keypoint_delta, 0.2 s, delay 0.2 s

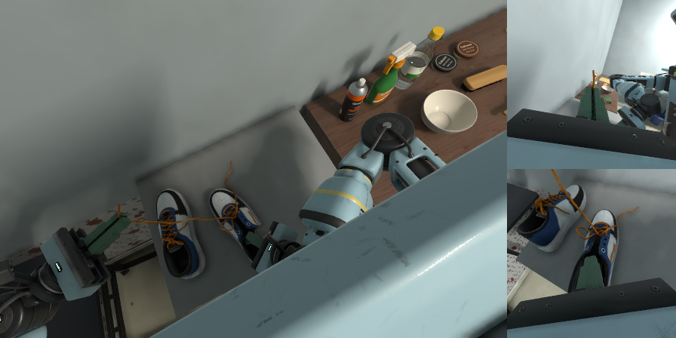R -74 628 40, -61 72 33, 47 0 88, 0. L -280 399 54, 73 -5 68, 68 -1 -73, 3. Base. Camera 744, -11 94 33, 99 11 0

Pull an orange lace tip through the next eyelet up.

R500500500498500496502500504 L499498500503500496497500502 B500500500
